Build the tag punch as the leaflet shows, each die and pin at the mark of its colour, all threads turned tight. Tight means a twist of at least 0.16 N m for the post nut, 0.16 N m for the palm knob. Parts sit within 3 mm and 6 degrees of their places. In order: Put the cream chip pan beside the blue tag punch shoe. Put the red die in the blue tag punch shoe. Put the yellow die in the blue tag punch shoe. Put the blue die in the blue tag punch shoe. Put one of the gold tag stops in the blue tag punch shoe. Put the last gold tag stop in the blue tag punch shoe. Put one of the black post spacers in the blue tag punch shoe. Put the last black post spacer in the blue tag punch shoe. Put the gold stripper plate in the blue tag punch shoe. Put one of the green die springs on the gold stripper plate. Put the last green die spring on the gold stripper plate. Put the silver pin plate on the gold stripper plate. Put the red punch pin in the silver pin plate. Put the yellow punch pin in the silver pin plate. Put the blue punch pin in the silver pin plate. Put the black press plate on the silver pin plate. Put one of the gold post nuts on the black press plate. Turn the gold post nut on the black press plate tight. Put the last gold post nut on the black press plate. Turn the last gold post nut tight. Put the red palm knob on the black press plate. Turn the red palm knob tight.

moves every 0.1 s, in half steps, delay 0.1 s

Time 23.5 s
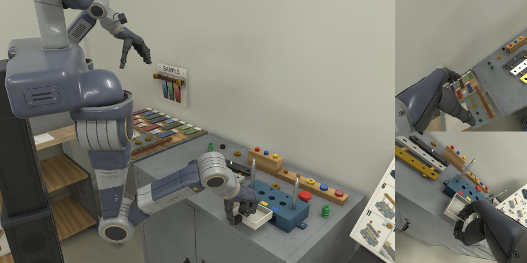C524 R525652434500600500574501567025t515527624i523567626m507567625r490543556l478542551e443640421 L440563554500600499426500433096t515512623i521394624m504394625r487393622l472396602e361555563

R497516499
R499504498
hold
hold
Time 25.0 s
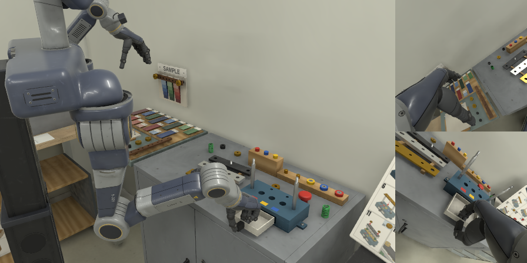C524 R527657435501600501574499567025t515527624i523567626m507567625r490543556l478542551e441640422 L440563554500600499426500433096t515512623i521394624m504394625r487393622l472396602e361555563

R507500505e507502487
R507500505
R505500504
R506498506
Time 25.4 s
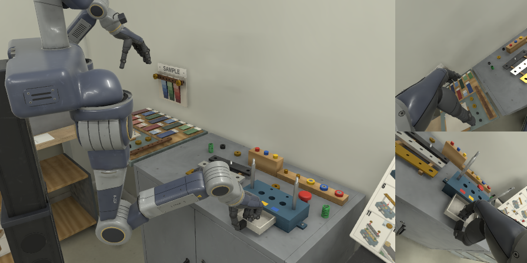C524 R529657437501600501574499567025t515527624i523567626m507567625r490543556l478542551e443640419 L440563554500600499426500433096t515512623i521394624m504394625r487393622l472396602e361555563

R507498505
R507500505
R507500505
R507498505
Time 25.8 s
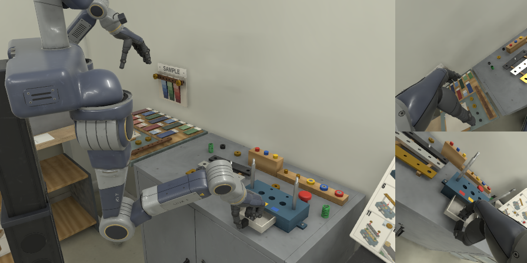C524 R530657438501600501574499567025t515527624i523567626m507567625r490543556l478542551e444640422 L440563554500600499426500433096t515512623i521394624m504394625r487393622l472396602e361555563

R507498505
R507498505
R507500505
R507500505
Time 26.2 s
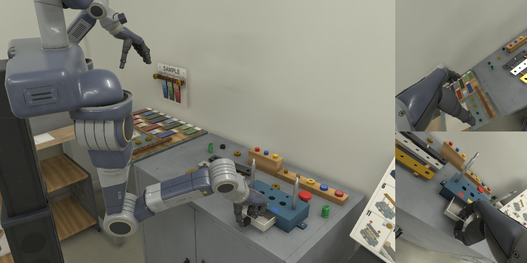C524 R532657440501600501574499567025t515527624i523567626m507567625r490543556l478542551e446639426 L440563554500600499426500433096t515512623i521394624m504394625r487393622l472396602e361555563

R507498505
R507498505
R507500505
R507500505
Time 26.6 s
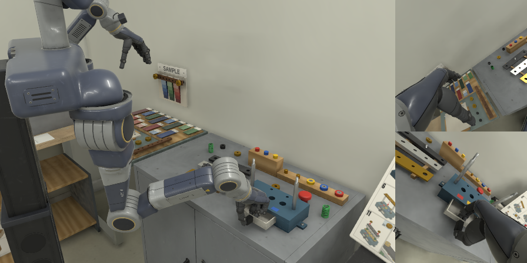C524 R534657442501600501574499567025t515527624i523567626m507567625r490543556l478542551e448638429 L440563554500600499426500433096t515512623i521394624m504394625r487393622l472396602e361555563

R505498502
R502498499
hold
hold
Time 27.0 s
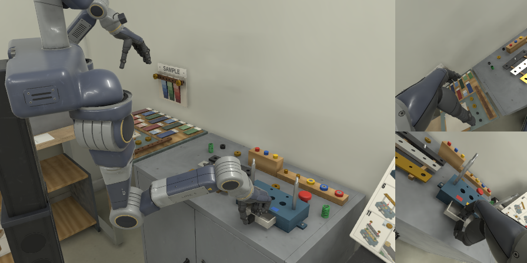C524 R535657443501600501574499567025t515527624i523567626m507567625r490543556l478542551e449638430 L440563554500600499426500433096t515512623i521394624m504394625r487393622l472396602e361555563

hold
hold
R500500500
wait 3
Rt503527491i499486496m498487495
Rt501509498i500495499m499495499
R499500498t500499500i500501500m500501500
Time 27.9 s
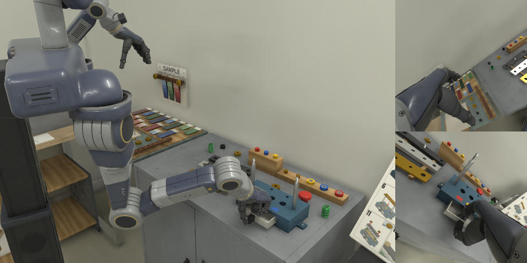C524 R535657443501600501574498567025t515527624i524567626m507567625r490543556l478542551e449638430 L440563554500600499426500433096t515512623i521394624m504394625r487393622l472396602e361555563

Rt500498500i499502500m501502500
Rt500498500i499504500m501504500
Rt500497500i500504500m501505500
Rt500494500i500505500m500509500r500498504l500498504
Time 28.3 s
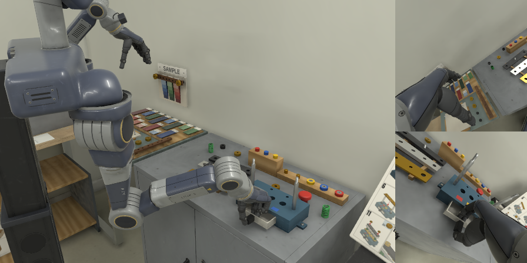C524 R535657443501600501574498567030t515524625i523569626m507568625r490543556l478542551e449638430 L440563554500600499426500433096t515512623i521394624m504394625r487393622l472396602e361555563

Rm499510500l500499503
Rt500498500m499511500r500498507l501498506
Rm499512501r500500504
Rm499512501r500500502l500500503
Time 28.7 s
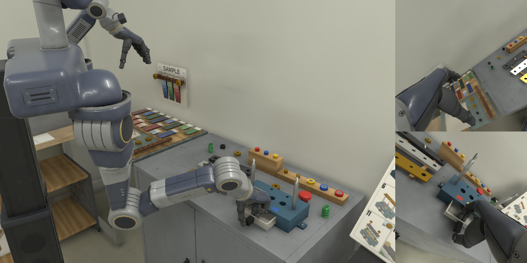C524 R535657443501600501574498567039t515518625i523574626m506570624r490541560l478540554e448638430 L440563554500600499426500433096t515512623i521394624m504394625r487393622l472396602e361555563

Rm499512501r500500502l500500502
Rm500512501r500500502l500500502
Rm500513501
Rm500513501r500500502
Rm500513501
R505490504499498503500m500514502r500499501
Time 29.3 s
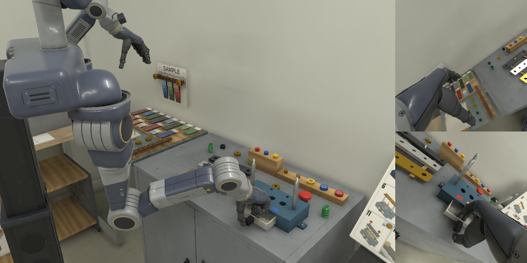C524 R535657442501600501574498567039t515519625i523574626m506573624r490541565l478539559e448638430 L440563554500600499426500433096t515512623i521394624m504394625r487393622l472396602e361555563

R505476504497498504500r500499501
R502466504m500512501
R497466495498498501500t500496500i501504500m500515500
R483480473t500488500i501512500m500521498
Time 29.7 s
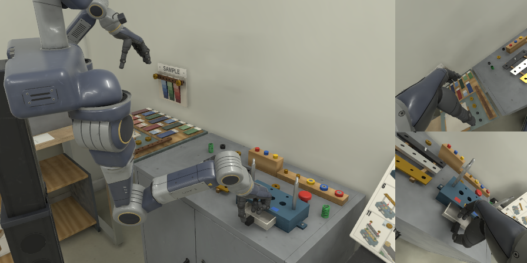C524 R535654443500600500574500567042t515519625i523574626m506578626r490540566l478540559e451636434 L440563554500600499426500432096t515512623i521394624m504394625r487393622l472396602e361555563

R468498449t500480500i500520500m500514499e483512468
R453504441t500481500i500518500m500507500e464518444
R445502443m500500501e455520427
R453502455i500504499m500498500e460510458
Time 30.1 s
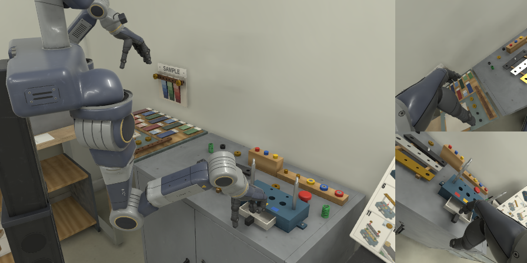C524 R529651434500600500573500568079t515502625i524593626m506599625r490540566l478540559e448639427 L440563554500600499426499433096t515512623i521394624m504394625r487393622l472396602e360555563

R464508467m500498500e471494518
R472518476e476486549
R480532483e481486549
R491536491e484488538
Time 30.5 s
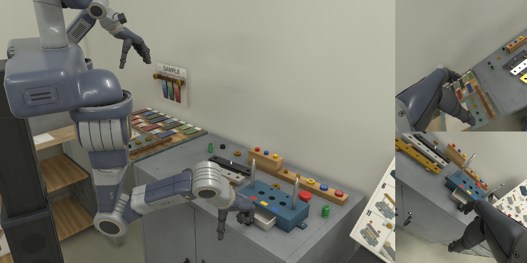C524 R520653426501600500573500568085t515496625i524596625m506597625r490540566l478540559e440638427 L440563554500600499426500432096t515512623i521394624m504394625r487393622l472396602e361555563

R498534496e487490523
R503526501e492494511
R507514505
R508504507
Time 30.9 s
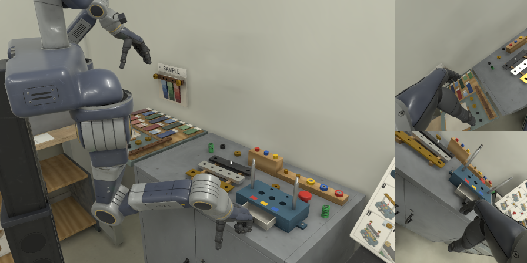C524 R520660426500600500573500568085t515496625i524596625m506597625r490540566l478540559e438636433 L440563554500600499426500433096t515512623i521394624m504394625r487393622l472396602e361555563

hold
hold
hold
R502498499
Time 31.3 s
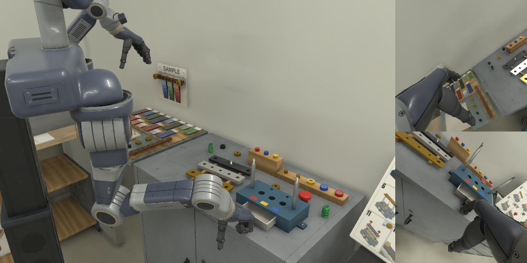C524 R521660427500600500573500568085t515497625i524596625m506597625r490540566l478540559e438636432 L440563554500600499426500433096t515512623i521394624m504394625r487393622l472396602e361555563

R505498502
R506500503
R507500505
R507500505
